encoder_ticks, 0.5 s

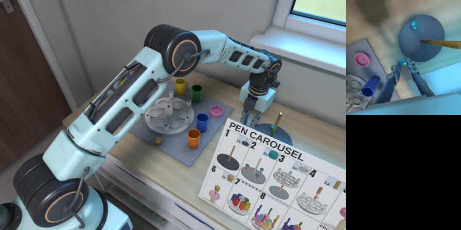R joints 11 59 -14 66 14 57 -18, 633 -200 88, 0 0 -100, -13 -99 0, 20. Torso joints 339. Base. Camera -7 -331 822, 53 40 -74, 57 -82 -4
2175,2719,1893,2794,2206,2694,1838,20,339,0,0,2048

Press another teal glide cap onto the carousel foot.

2216,2760,1890,2729,2206,2715,1831,0,339,0,0,2048
